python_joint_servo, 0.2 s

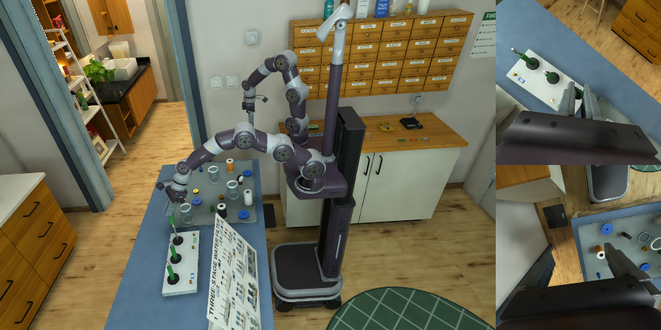R joints 37 1 10 119 0 49 -37, 300 -369 301, 0 0 -100, 0 100 0, 94. L joints 3 53 -2 72 -27 31 -133, 682 277 229, 46 26 -85, 50 -87 0, 17. Torso joints 804. Base. Camera 308 1186 1111, 2 -81 -59, -100 3 -6
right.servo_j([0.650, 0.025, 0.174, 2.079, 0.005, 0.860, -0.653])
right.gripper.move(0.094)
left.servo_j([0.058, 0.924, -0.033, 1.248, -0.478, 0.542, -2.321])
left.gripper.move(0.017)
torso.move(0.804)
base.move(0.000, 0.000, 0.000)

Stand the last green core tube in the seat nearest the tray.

left.servo_j([0.060, 0.929, -0.026, 1.251, -0.488, 0.528, -2.311])
left.gripper.move(0.011)
